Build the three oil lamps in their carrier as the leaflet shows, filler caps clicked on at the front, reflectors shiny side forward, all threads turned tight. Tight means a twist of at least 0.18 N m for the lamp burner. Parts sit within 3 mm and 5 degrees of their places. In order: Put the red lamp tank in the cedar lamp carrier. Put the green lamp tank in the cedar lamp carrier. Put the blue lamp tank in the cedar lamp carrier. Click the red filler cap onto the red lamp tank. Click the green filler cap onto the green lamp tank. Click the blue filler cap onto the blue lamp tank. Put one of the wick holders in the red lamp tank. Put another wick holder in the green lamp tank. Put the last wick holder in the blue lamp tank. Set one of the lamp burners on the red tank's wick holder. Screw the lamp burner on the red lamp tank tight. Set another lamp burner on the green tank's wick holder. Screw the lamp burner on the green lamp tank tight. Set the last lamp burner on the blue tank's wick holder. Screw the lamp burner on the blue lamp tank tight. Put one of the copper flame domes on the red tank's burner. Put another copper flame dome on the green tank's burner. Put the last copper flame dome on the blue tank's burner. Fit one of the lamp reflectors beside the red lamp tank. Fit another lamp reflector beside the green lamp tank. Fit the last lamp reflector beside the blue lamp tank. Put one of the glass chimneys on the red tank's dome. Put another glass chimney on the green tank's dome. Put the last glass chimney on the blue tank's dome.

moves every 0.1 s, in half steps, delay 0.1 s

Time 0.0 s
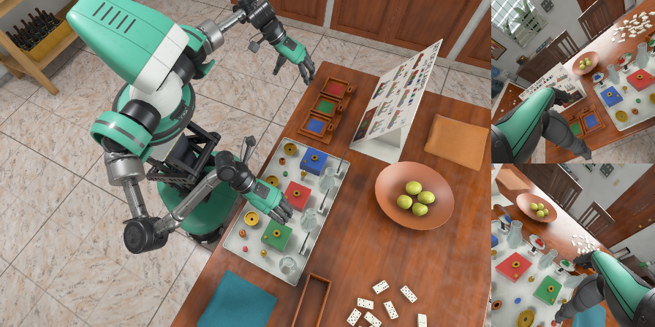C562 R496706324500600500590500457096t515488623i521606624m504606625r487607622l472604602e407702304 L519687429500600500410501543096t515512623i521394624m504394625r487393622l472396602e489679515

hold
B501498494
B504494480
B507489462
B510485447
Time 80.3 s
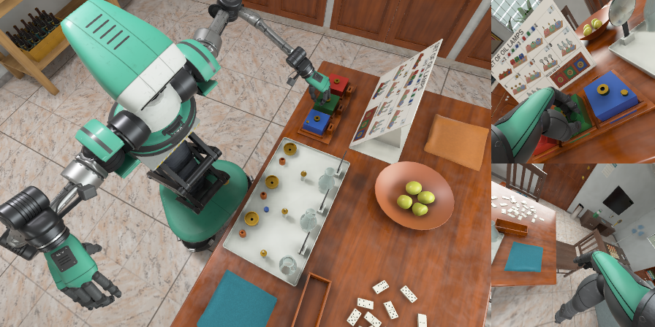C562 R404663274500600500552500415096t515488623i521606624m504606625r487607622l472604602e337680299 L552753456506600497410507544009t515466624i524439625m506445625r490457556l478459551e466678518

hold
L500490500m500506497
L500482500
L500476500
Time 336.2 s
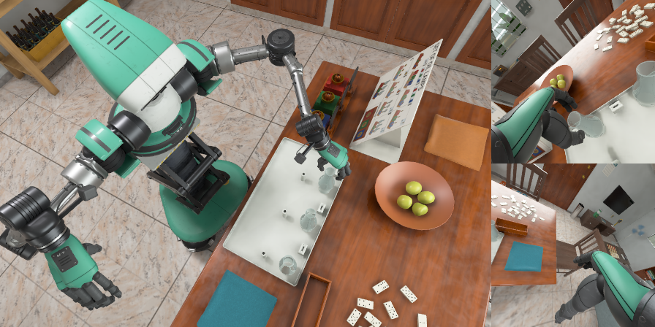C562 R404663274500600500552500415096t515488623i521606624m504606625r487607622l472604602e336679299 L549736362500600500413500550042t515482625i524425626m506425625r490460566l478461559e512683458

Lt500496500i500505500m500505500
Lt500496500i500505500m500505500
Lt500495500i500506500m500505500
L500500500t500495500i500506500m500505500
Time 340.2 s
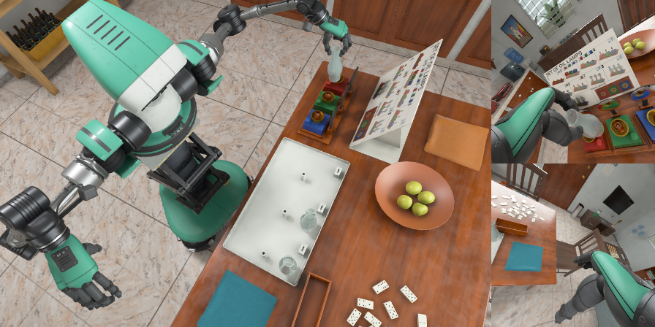C562 R404663274500600500552500415096t515488623i521606624m504606625r487607622l472604602e337679299 L567705478513599492404514525027t515476624i524434626m506433625r490458556l478458551e467694518

L528530549499496498500
L514538522501498497500
L503540508
L500524500
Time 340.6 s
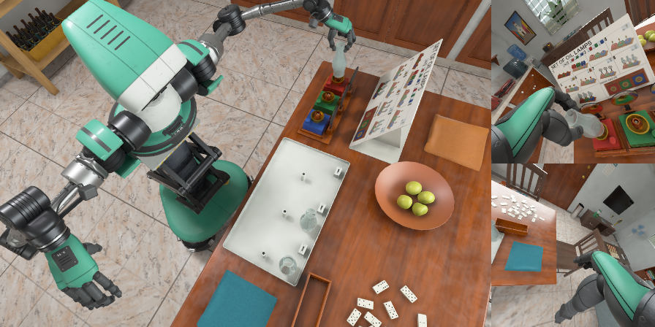C562 R404663274500600500552500415096t515488623i521606624m504606625r487607622l472604602e337679299 L571712484513599492404515524027t515476624i524434626m506433625r490458556l478458551e466695518

Lt501491498i499506498m500504499r500499500
L499498498
hold
hold
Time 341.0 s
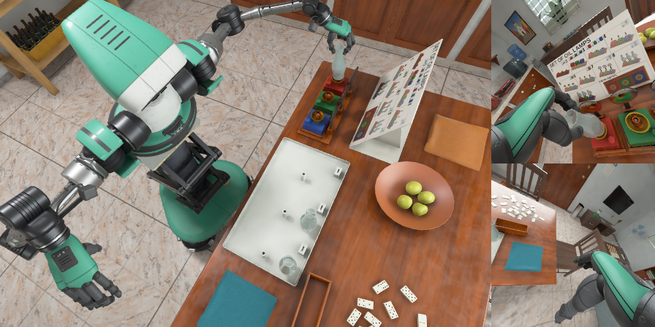C562 R404663274500600500552500415096t515488623i521606624m504606625r487607622l472604602e337679299 L571714484514599493404515523027t515476624i524435625m507434625r490457556l478458551e465695518

hold
hold
L501506502
L501512502
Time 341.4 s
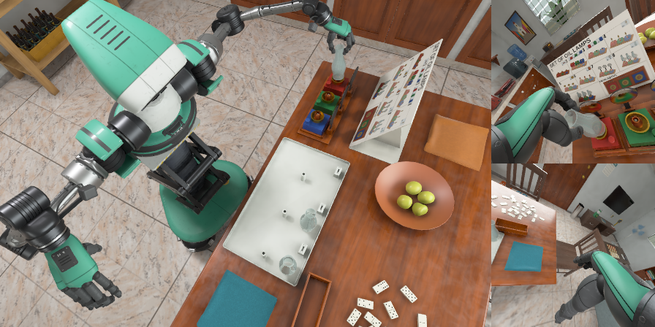C562 R404663274500600500552500415096t515488623i521606624m504606625r487607622l472604602e337679299 L571714484514599493404515523027t515476624i524435625m507434625r490457556l478458551e465695518

L501512502
L500508500
L498504501
L498504501
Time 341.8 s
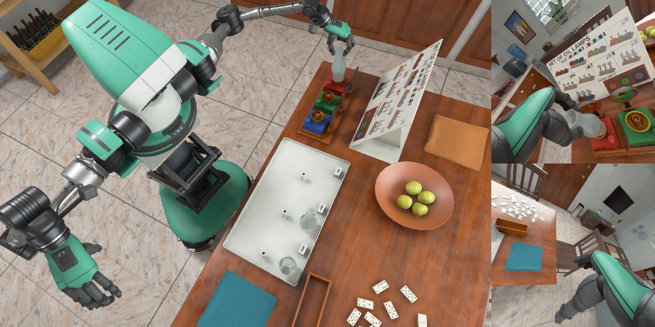C562 R404663274500600500552500415096t515488623i521606624m504606625r487607622l472604602e337679299 L572716484514599492404515523027t515476624i524435625m507434625r490457556l478458551e465695519

L497502502
L495502503
L495500503
L497502502
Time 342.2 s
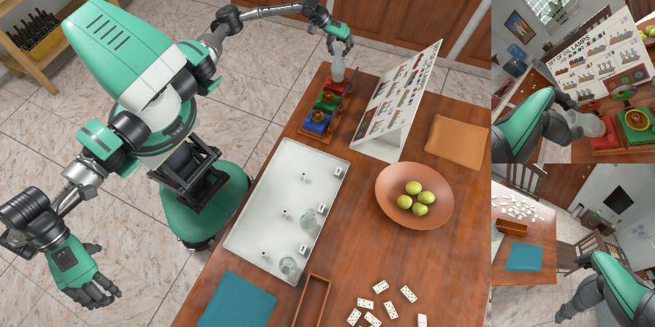C562 R404663274500600500552500415096t515488623i521606624m504606625r487607622l472604602e337679299 L571717485514599492404515523027t515476624i524435625m507434625r490457556l478458551e464695519

L500504500502500503500
L507508496504500507500
L515510490505500511500
L522512486507500515500
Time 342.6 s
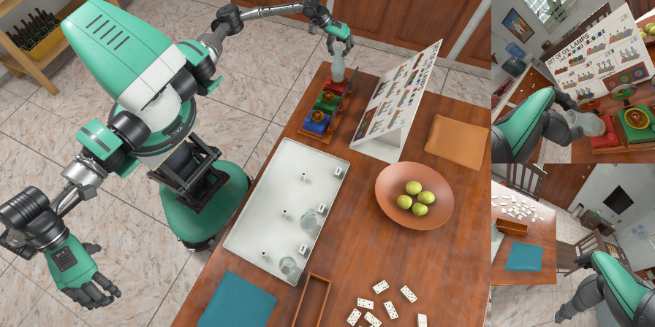C562 R404663274500600500552500415096t515488623i521606624m504606625r487607622l472604602e337679299 L572717485512599494404513524027t515476624i524435625m506434625r490457556l478458551e465695519

L523514488508500516500
L521516489508500516500
L515516493506500510500t503491498i499504499
L507512496503500505500
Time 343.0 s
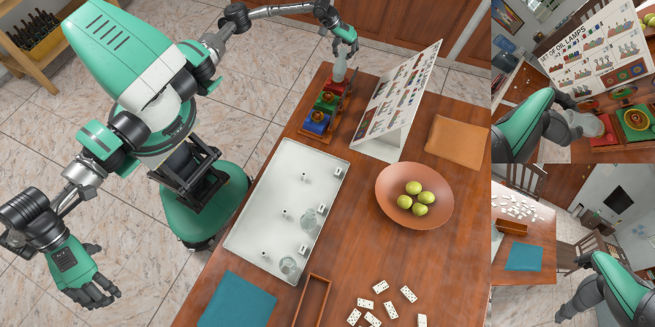C562 R404663274500600500552500415096t515488623i521606624m504606625r487607622l472604602e336679299 L576719482501600499403501524027t515476624i524436625m506433625r490457556l478458551e474691515

hold
hold
hold
L501500502
L501492502
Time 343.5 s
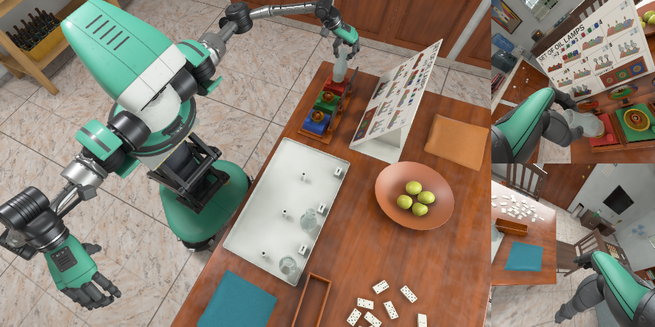C562 R404663274500600500552500415096t515488623i521606624m504606625r487607622l472604602e337679299 L576719482501600500403501524027t516476624i524436625m506434625r490457556l478458551e475690514

L500484500
L500480500t500490499
L499484498
hold
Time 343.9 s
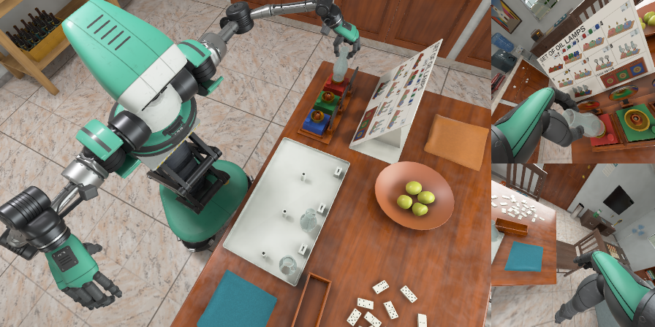C562 R404663274500600500552500415096t515488623i521606624m504606625r487607622l472604602e337679299 L576716482500600500403500524027t517476624i524435625m506433625r490457556l478458551e475690514

hold
hold
Lt499491498m500505498
hold
